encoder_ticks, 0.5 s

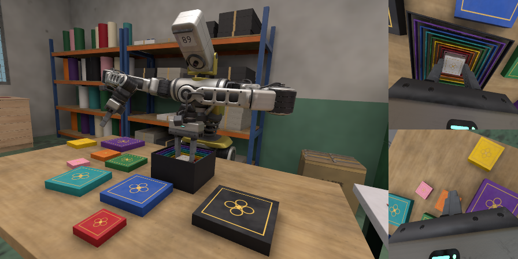R joints 107 59 -106 130 -112 99 -60, 402 -290 940, 33 -41 -85, -78 -63 0, 0. L joints 85 41 -87 111 86 -91 70, 406 139 882, 0 0 -100, 1 -100 0, 45. Torso joints 355. Base. Camera 949 459 1097, -87 -46 -19, -48 88 5
3261,2717,838,3526,775,3176,1369,0,3010,2515,1060,3310,3025,1016,2845,45,355,0,0,2048

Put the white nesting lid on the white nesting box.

3261,2717,837,3526,775,3176,1369,0,3002,2516,1056,3310,3016,1022,2846,41,355,0,0,2048
